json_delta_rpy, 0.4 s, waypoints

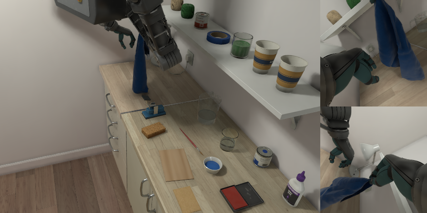R 383 109 406, 47 -7 -88, 65 70 29, 0, tips 15 39 125, 21 51 126, 3 49 126, -12 47 122. L 380 243 247, 15 -9 -99, -87 45 -17, 26, tips 14 -27 125, 21 -67 125, 4 -67 125, -13 -68 122. Base. Camera -646 -1049 958, 59 57 -57, 72 -69 6

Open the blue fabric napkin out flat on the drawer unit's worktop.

{"right": {"position": {"x": -4.8, "y": -3.2, "z": -3.4}, "rotation": {"roll": -9.0, "pitch": 7.2, "yaw": 11.4}, "thumb": {"thumb_x": 1.0, "thumb_y": 15.1, "thumb_z": -5.3}, "index": {"index_x": 0.0, "index_y": -8.9, "index_z": -3.0}, "middle": {"middle_x": 1.1, "middle_y": -4.2, "middle_z": -2.3}, "ring": {"ring_x": 0.0, "ring_y": 0.7, "ring_z": 0.0}}, "left": {"position": {"x": 0.1, "y": 0.0, "z": 0.0}, "rotation": {"roll": 0.0, "pitch": 0.0, "yaw": -0.1}, "thumb": {"thumb_x": 0.2, "thumb_y": -0.5, "thumb_z": 0.1}, "index": {"index_x": 0.0, "index_y": -0.1, "index_z": 0.0}, "middle": {"middle_x": 0.0, "middle_y": 0.6, "middle_z": 0.0}, "ring": {"ring_x": 0.0, "ring_y": 0.1, "ring_z": 0.0}}}
